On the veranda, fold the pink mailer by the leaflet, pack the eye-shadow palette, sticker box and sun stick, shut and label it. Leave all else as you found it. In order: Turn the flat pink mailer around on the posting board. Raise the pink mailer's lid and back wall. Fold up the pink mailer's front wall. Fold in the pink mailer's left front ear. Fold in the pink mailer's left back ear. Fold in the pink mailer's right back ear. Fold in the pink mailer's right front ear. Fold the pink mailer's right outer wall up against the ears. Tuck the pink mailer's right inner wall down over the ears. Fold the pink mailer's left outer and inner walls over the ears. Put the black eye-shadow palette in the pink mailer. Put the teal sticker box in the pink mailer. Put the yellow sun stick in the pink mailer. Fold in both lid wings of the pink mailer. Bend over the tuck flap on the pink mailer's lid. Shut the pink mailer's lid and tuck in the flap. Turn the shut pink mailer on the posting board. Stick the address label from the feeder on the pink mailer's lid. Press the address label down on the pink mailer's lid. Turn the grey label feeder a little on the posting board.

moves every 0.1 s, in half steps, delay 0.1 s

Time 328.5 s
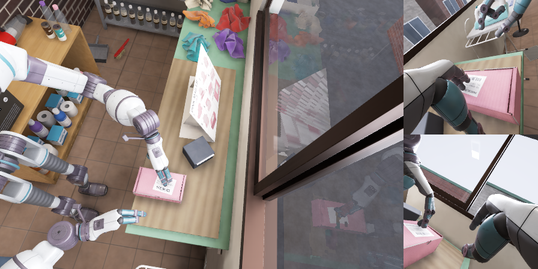C564 R465741274577562517560421514023t521528653i522588655m509555593e343705169 L481756327502600496444504583118t522514652i530370653m506382656e392744424

L496490472511468509500m500489499
L494498471506464506500m500491499
L495496469504462505500e501524443
L496496467504464505500e503522439
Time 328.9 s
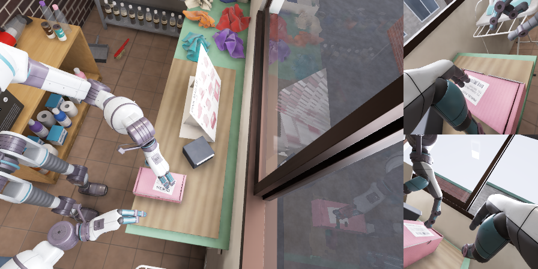C564 R465741274577562517560421514023t521528653i522588655m509555593e343705169 L480754321496600502425496566119t522514652i530370653m506370655e394747414

L496498467506464506500
L498498468506464506500
L498498468504464505500
L495500469504464505500
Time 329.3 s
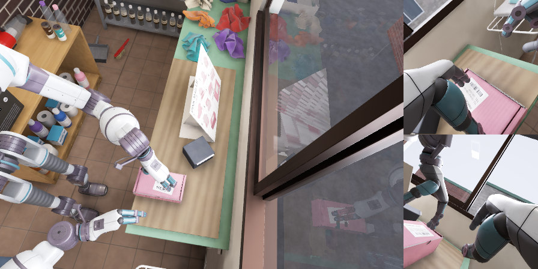C564 R465741274577562517560421514023t521528653i522588655m509555593e343705169 L479754315491600503411491544119t522514652i530370653m506370655e395751402

L496500472504466505500
L498506480505478503500
L502514489
L504518498500500500500
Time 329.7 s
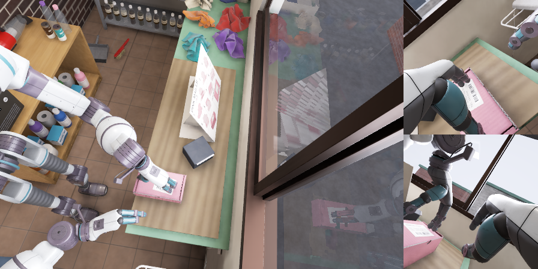C564 R465741274577562517560421514023t521528653i522588655m509555593e343705169 L478755310489599504405488529119t522514652i530370653m506370655e396752394

L503518499
L503518499
L501520498
hold
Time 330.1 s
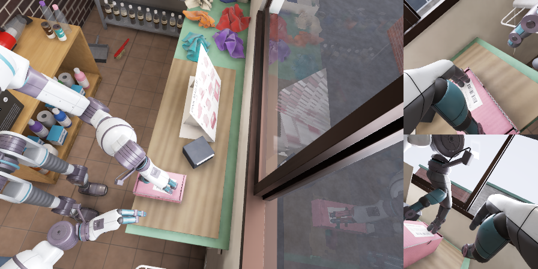C564 R465741274577562517560421514023t521528653i522588655m509555593e343705169 L479756310490599503405490529119t522514652i530370653m506372654e395752394

Lm500498500
L500512500m500497500
L497508501
L488506505
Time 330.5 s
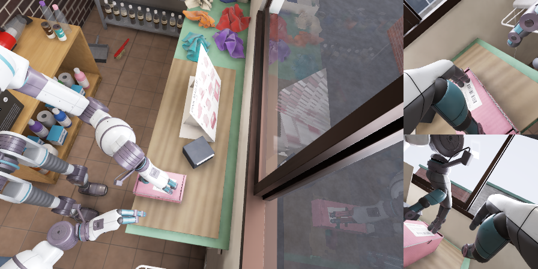C564 R465741274577562517560421514023t521528653i522588655m509555593e343705169 L479757310491600503405491529119t522514652i530370653m506371654e394753394

L477506507m500497501
L470508508
L467508508
L467508508m500506502
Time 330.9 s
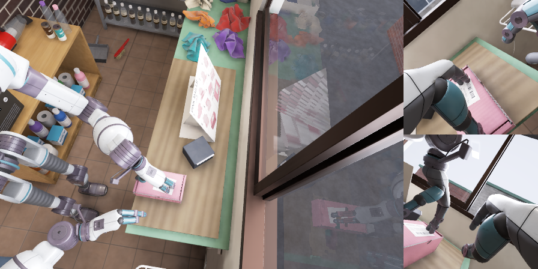C564 R465741274577562517560421514023t521528653i522588655m509555593e343705169 L474757312491600503405491529119t522514652i530370653m505363653e391754396

L467508508m500508502
L470508508m500510502
L469508509m501511502
L467508508m501511502
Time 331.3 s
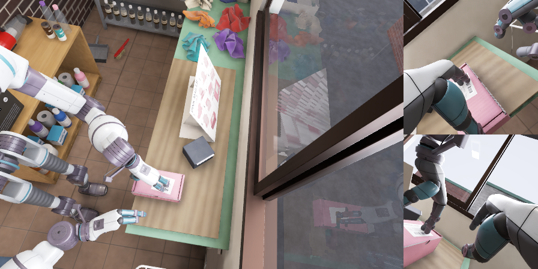C564 R465741274577562517560421514023t521528653i522588655m509555593e343705169 L468757313491600503405491529119t522514652i530370653m506365654e387755399

L467508508
L478512506m500510502
L487516502m500509502
Lm500509502
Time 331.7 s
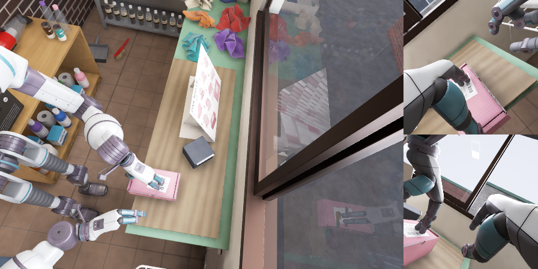C564 R465741274577562517560421514023t521528653i522588655m509555593e343705169 L464757314492600503405491529119t522514652i530370653m506368654e384756400

hold
L498506503
L501496505m501510502
L503486506
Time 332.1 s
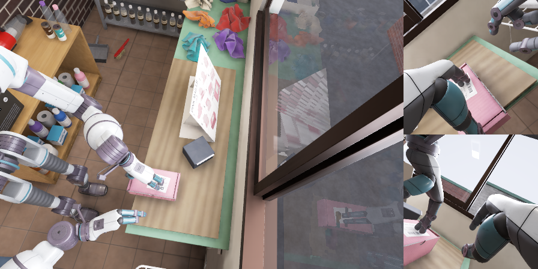C564 R465741274577562517560422514023t521528653i522588655m509555593e343705169 L464756315491600503405491529119t522514652i530370653m506373655e385756400

L504482505m500505501
L503486502m499496499
L502494501m499493499
Lm500493499
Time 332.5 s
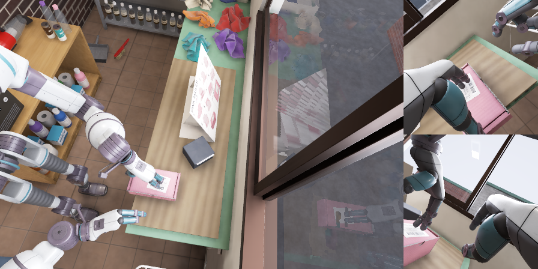C564 R465741274577562517560421514023t521528653i522588655m509555593e343705169 L465754315489599503405488529119t522514652i530370653m506374655e387755399

Lm500496499
L498502503
L491504515
L482504531
